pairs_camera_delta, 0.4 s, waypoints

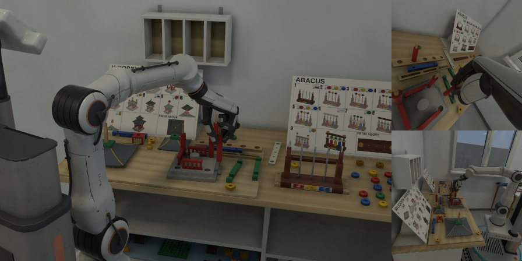R 78 23 1486, 3 91 41, 92 -18 34, 9, tips 22 52 177, 34 83 179, 9 82 177, -14 61 79, -31 60 72. Base. Camera 751, 1 -92 -39

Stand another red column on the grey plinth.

position x=-39 y=+20 z=-24 rotation rx=-0.9 ry=+0.7 rz=+0.9 grip=-9 thumb thumb_x=+3 thumb_y=+14 thumb_z=-4 index index_x=-2 index_y=-10 index_z=-3 middle middle_x=+0 middle_y=-4 middle_z=-2 ring ring_x=+0 ring_y=+0 ring_z=+0 little little_x=+1 little_y=-1 little_z=+1 | base forward=+0 left=+0 turn_left=+0.0
